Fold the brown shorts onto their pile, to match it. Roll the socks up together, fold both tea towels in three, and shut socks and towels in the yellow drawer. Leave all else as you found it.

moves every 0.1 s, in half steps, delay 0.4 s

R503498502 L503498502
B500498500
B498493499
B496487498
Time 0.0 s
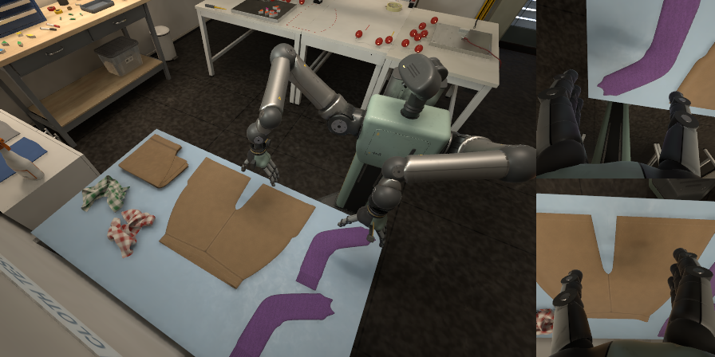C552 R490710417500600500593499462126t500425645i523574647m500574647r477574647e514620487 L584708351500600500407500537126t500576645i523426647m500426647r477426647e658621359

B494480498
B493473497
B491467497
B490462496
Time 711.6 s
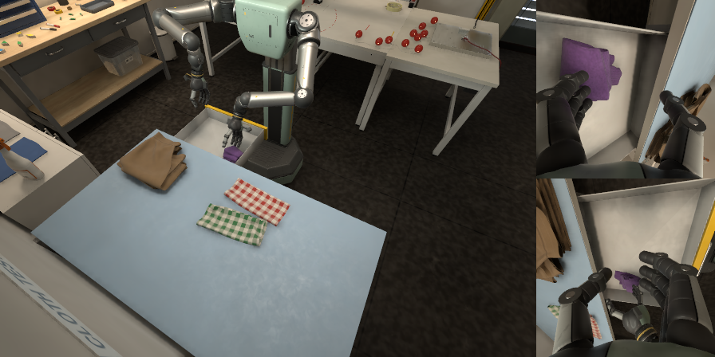C552 R404715546490598482546521586039t500471645i523528646m500528647r477528647e364635611 L446754505470578446463438431103t500561645i523440647m500441647r477441647e539680513

Le443426487
Le440428494
L502498501e436426501
L502498501e437430508
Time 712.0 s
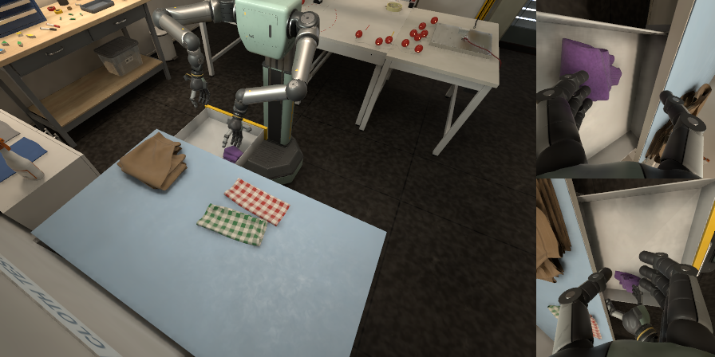C552 R404715546490598482546521586039t500471645i523528646m500528647r477528647e364635611 L446755505470579446462438431103t500561645i523440647m500441647r477441647e529665508

L503498499e458452507
Le482482506
hold
hold
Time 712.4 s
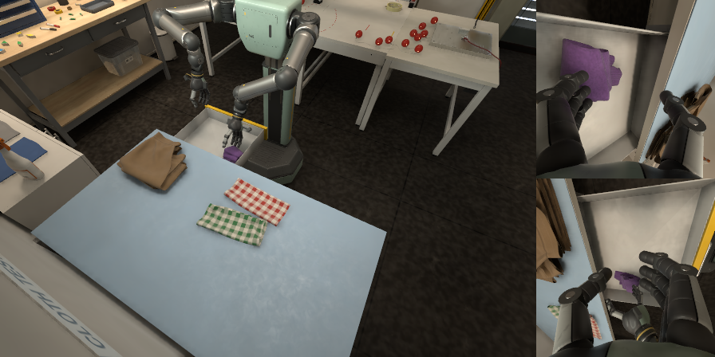C552 R404716546490598482546521586039t500471645i523528646m500528647r477528647e364635611 L446755505470579446462438431103t500561645i523440647m500441647r477441647e515649508

hold
hold
L504498505 B502500500
L507498511 B505500500
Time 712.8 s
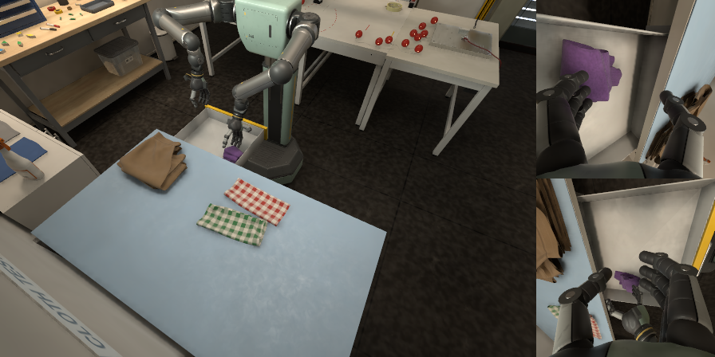C552 R404715546490598482546521586039t500471645i523528646m500528647r477528647e364635611 L446755505470579446462439431103t500561645i523440647m500441647r477441647e513647508

L510498515 B507500500
L510500518 B510500501
L511500521498500499500 B512500501
L513498524 B514500501
L514498527 B514500500
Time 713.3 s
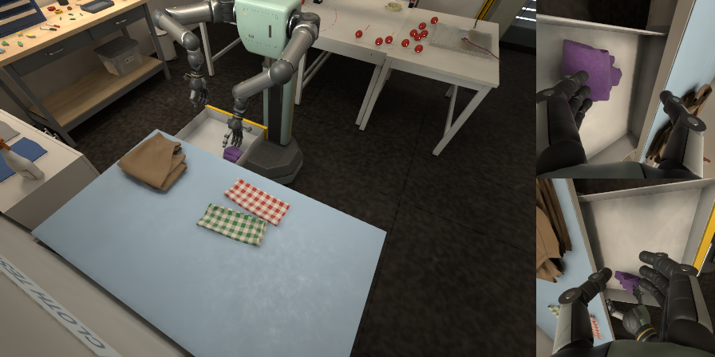C552 R403715544490598481546521586039t500471645i523528646m500528647r477528647e363635610 L447754505470579447462439431103t500561645i523440647m500441647r477441647e513647507

L512498526 B514500500
L512498526 B514500501
L513498524 B513500501
L512498519 B510500500
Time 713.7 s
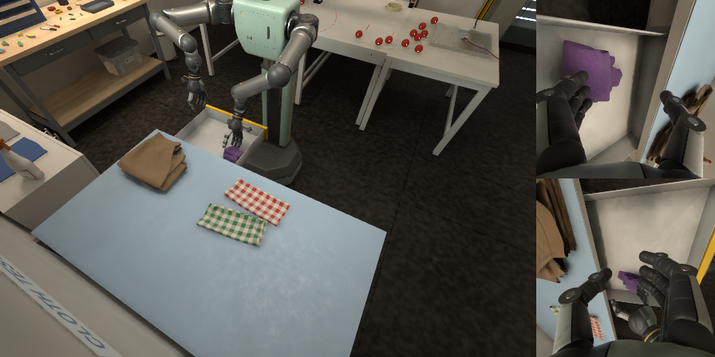C552 R401716539490598482546521586039t500471645i523528646m500528647r477528647e360635604 L447754505471579446462438431103t500561645i523440647m500441647r477441647e510649502

L510498515 B508500500
L507498511 B506500501
L505498508
hold
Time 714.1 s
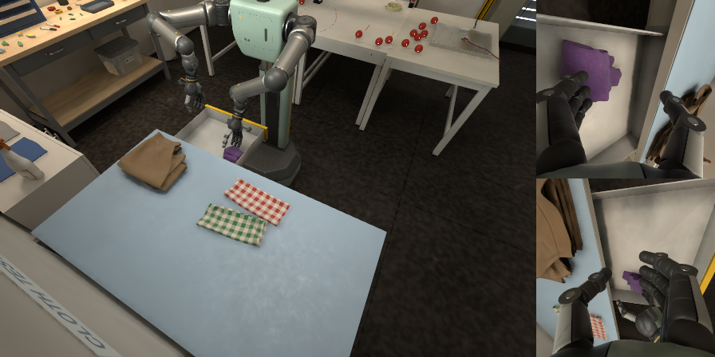C552 R398716534490598482546521586039t500471645i523528646m500528647r477528647e358635599 L446755505470579446462439431103t500561645i523440647m500441647r477441647e506651498

hold
hold
hold
hold
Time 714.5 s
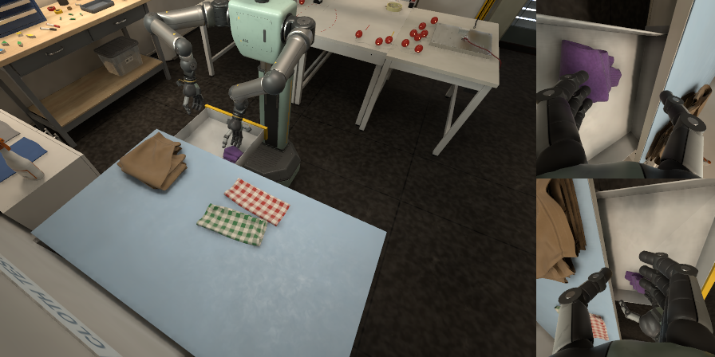C552 R398716532490598482546521586039t500471645i523528646m500528647r477528647e357635598 L446754504471579446462438431103t500561645i523440647m500441647r477441647e506652497

L504500505507500497500
L507500509514500492500
L508502510521500489500
L507506511524500487500
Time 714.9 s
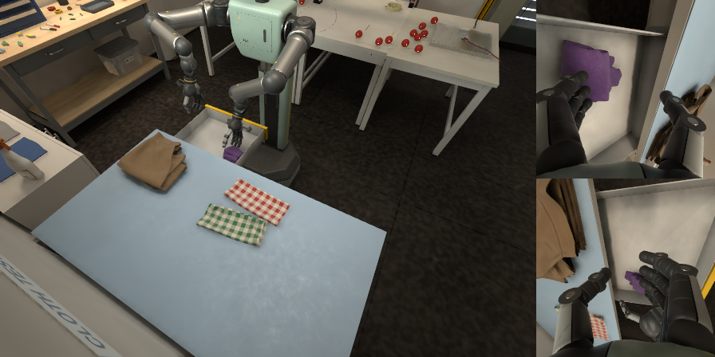C552 R398715533490598482546521586039t500471645i523528646m500528647r477528647e357635598 L446754505471579446462438431103t500561645i523440647m500441647r477441647e506652497

L505512510528500484500
L505516508530500485500
L505520508530500485500
L504522505527502486500
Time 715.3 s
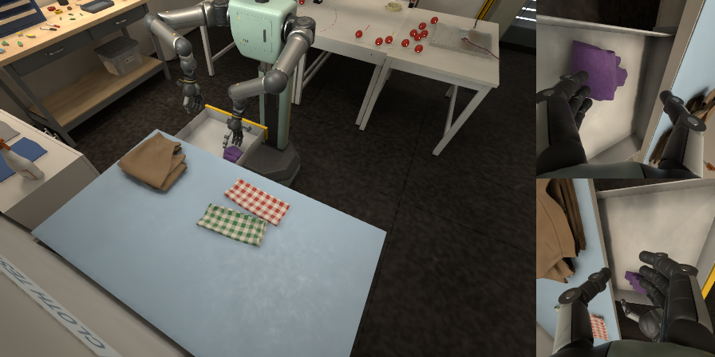C552 R398715533490598481546521586039t500471645i523528646m500528647r477528647e357635598 L448756507477588458458452423103t500561645i523440647m500441647r477441647e509650495

L503522502527502486500
L502524501527500486500
L500530500521500489500
L500536500513500494500
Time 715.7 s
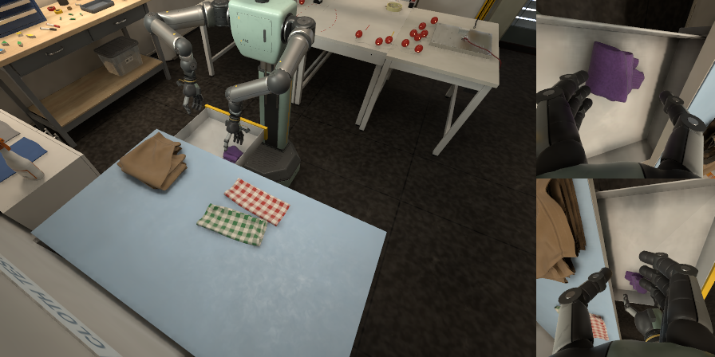C552 R398715533490598482546521586039t500471645i523528646m500528647r477528647e357635598 L448760509487596475454472416103t500561645i523440647m500441647r477441647e511651495

L499542497509500496500e484520511
L499546497509500496500e482526515
L499538497507500497500
L501528498504500498500
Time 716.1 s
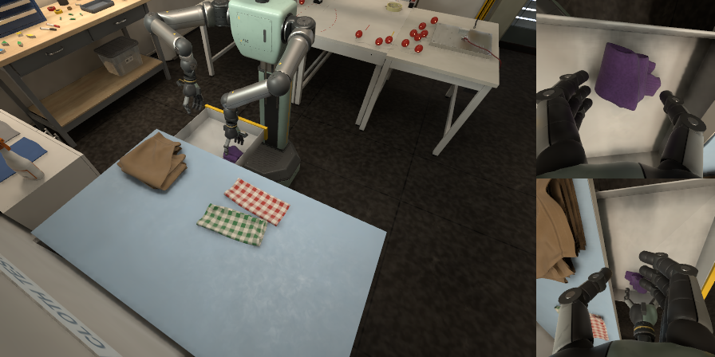C552 R398716533490598482546521586039t500471645i523528646m500528647r477528647e357635598 L448766509496600492452491413103t500561645i523440647m500441647r477441647e510655496

L501514498
hold
L502498501500500500500
hold
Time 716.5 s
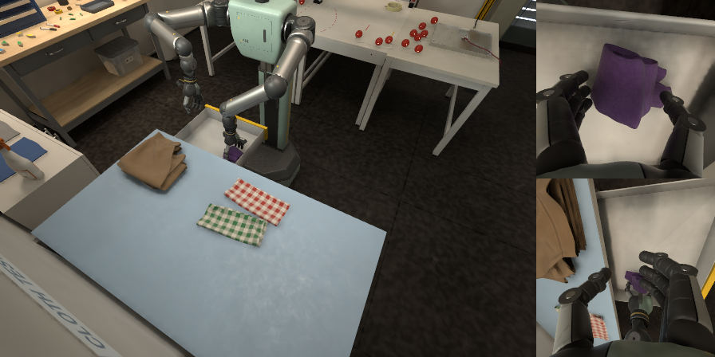C552 R398715533490598481546521586039t500471645i523528646m500528647r477528647e357635598 L448775508499600498452498412103t500561645i523440647m500441647r477441647e507659499

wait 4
L504500500
hold
L502500501
L502500501
hold
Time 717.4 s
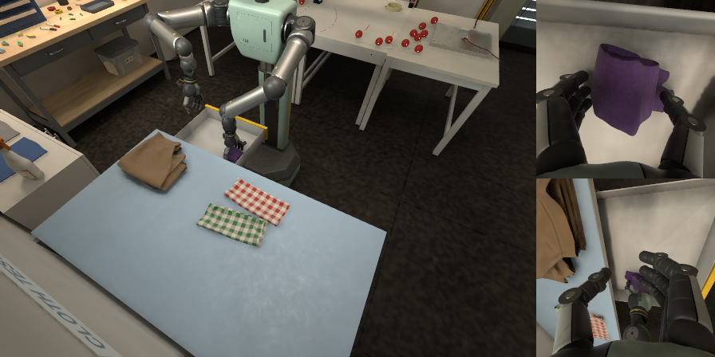C552 R398715533490598482546521586039t500471645i523528646m500528647r477528647e357635598 L448777508499600498452498412103t500561645i523440647m500441647r477441647e506660499

L502500501
L502502501
hold
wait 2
L502500501
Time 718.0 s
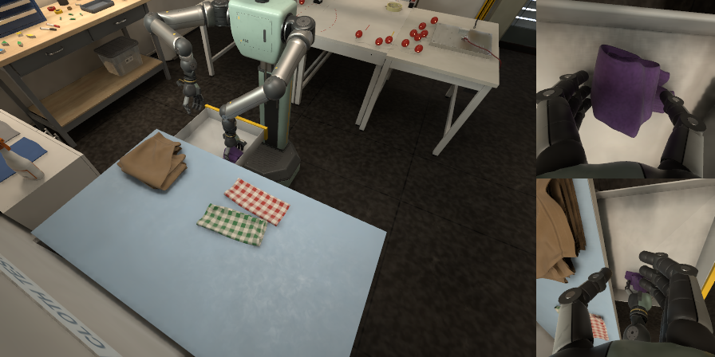C552 R398715533490598482546521586039t500471645i523528646m500528647r477528647e357635598 L448777508499600498452498412103t500561645i523440647m500441647r477441647e506660499

L502504501
L502506501
L502504501
L502502501
hold
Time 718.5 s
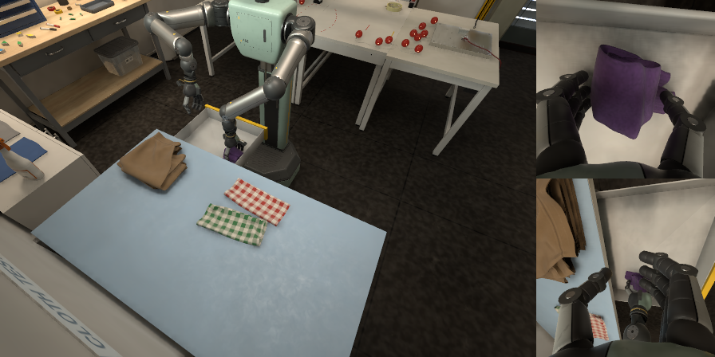C552 R398715533490598481546521586039t500471645i523528646m500528647r477528647e357635598 L448778508499600498452498412103t500561645i523440647m500441647r477441647e506661499

L502500501
L502502501
hold
hold
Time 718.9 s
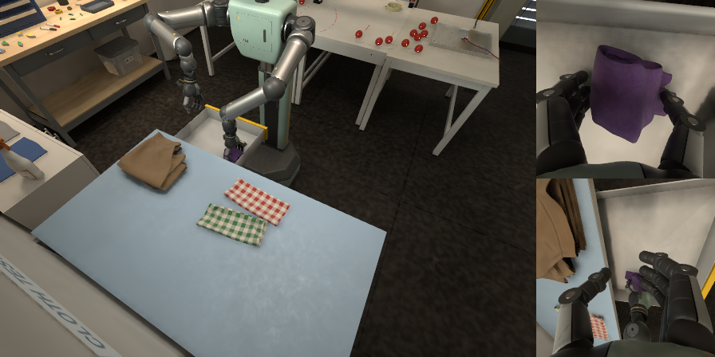C552 R398715533490598481546521586039t500471645i523528646m500528647r477528647e357635598 L448779508499600498452498412103t500561645i523440647m500441647r477441647e506661500

Lt500500499
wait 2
L510498511t500501500
L515498521
L518498525503500499500
L518498525
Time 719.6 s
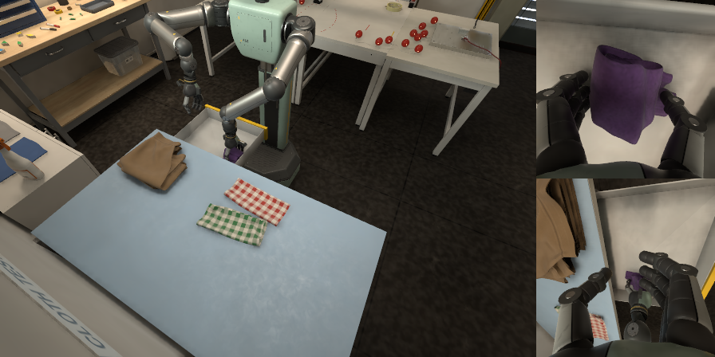C552 R398716533490598482546521586039t500471645i523528646m500528647r477528647e357635598 L448779508499600498452498412103t500561645i523440647m500441647r477441647e506661500

L518498525t500499500
L517498526
L518498525
L518498525501500498500
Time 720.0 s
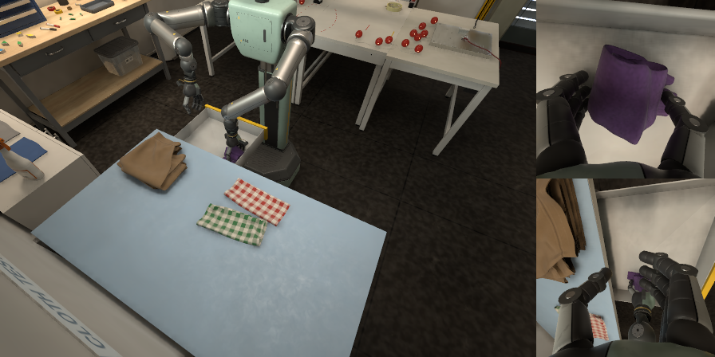C552 R398715533490598481546521586039t500471645i523528646m500528647r477528647e357635598 L451779513499600499452499412104t500563645i523440647m500441647r477441647e508662499

L519498523
L518498525
L518500525
L516500524503500499500
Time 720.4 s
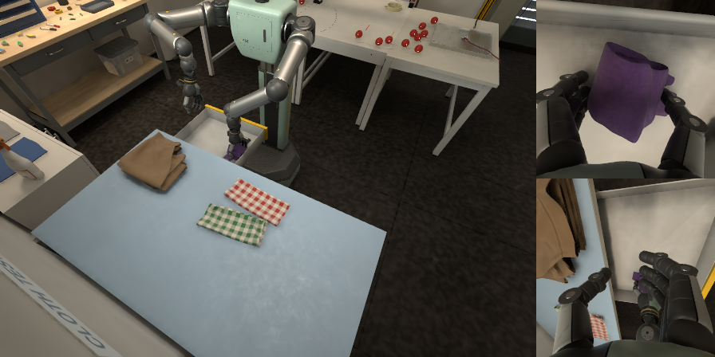C552 R398715533490598481546521586039t500471645i523528646m500528647r477528647e357635598 L454779517499600500452499412104t500562645i523440647m500441647r477441647e510662498

L516498524
L516498524
L511498513
Lt500499501
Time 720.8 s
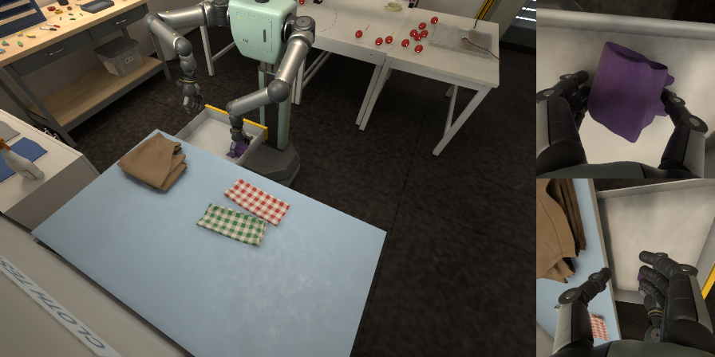C552 R398715533490598481546521586039t500471645i523528646m500528647r477528647e357635598 L458779523500600501452501412104t500562645i523440647m500441647r477441647e512663498

L502498501
hold
hold
hold
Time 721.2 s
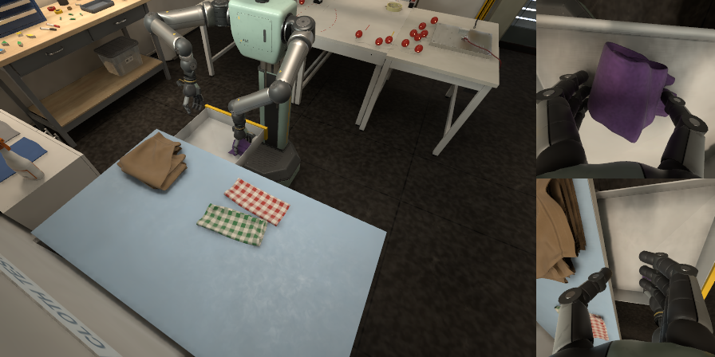C552 R398715533490598481546521586039t500471645i523528646m500528647r477528647e357635598 L460779526500600501452501412104t500562645i523440647m500441647r477441647e512664498

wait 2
L501500498501500498500t500497500i500502500m500502500r500502500
L498498496503500499500t500494500i500506500m500505500r500505500
L499498495504500498500t500491500i500509500m500508500r500509500
L499498495504500498500t500490500i500511500m500511500r500511500
L499496495505500499500t500491500i500511500m500511500r500511500
L499496495507500497500t500493500i500511500m500511500r500511500
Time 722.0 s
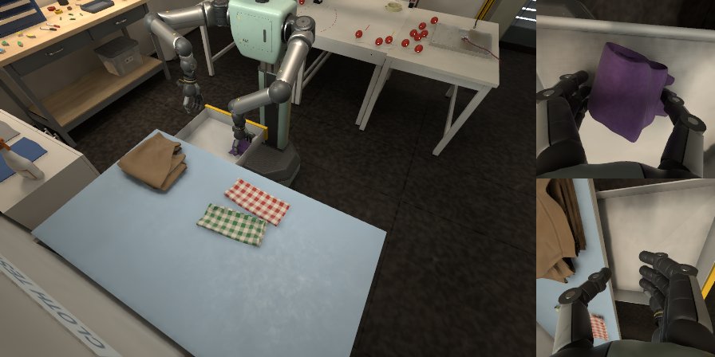C552 R398715533490598482546521586039t500471645i523528646m500528647r477528647e357635598 L460779526501600502452502412101t500560645i523441647m500441647r477441647e512664498

L499496495508500495500t500494500i500512500m500511500r500511500
L497494493508500495500t500493500i500510500m500511500r500510500
L497494493508500495500t500492500i500505500m500505500r500505500
L497496493510500495500t500491500i500503500m500504500r500504500
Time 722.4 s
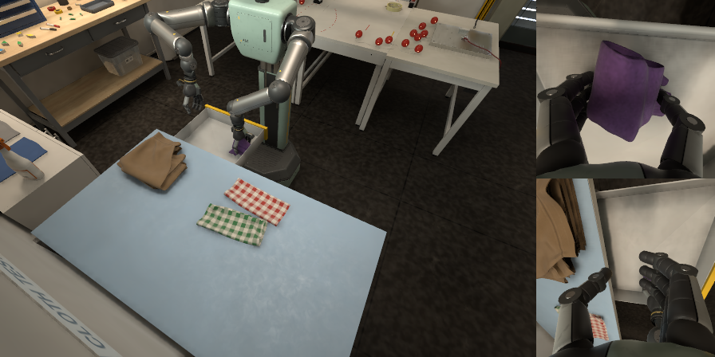C552 R398715533490598481546521586039t500471645i523528646m500528647r477528647e357635598 L459778524502600505452506412081t500551645i523454647m500453647r477453647e512663498

L497496493510500495500t500491500
L497496493510500495500t500498499i500505499m500505499r500505499
L497496493510500495500t500493499i500509499m500509499r500508499
L498496492511500493500t500489498i500511499m500511499r500511499
